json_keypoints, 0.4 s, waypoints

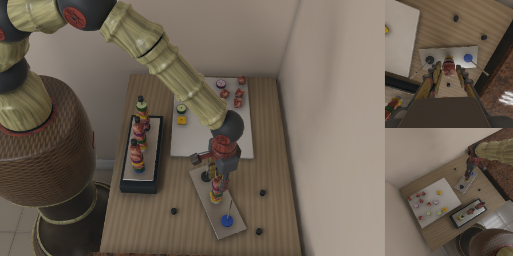R 602 -263 142, 0 0 -100, 23 -97 0, 40. Base. Camera 439 -770 1138, 9 58 -81, 99 -13 1
{"arm": {"points": [601.3, -263.3, 261.7, 594.9, -233.4, 141.8, 608.6, -292.2, 141.6]}, "base": [0.0, 0.0, 0.000]}

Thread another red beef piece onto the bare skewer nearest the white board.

{"arm": {"points": [602.0, -253.2, 327.7, 595.5, -223.2, 207.8, 609.2, -282.1, 207.6]}, "base": [0.1, 0.0, 0.000]}
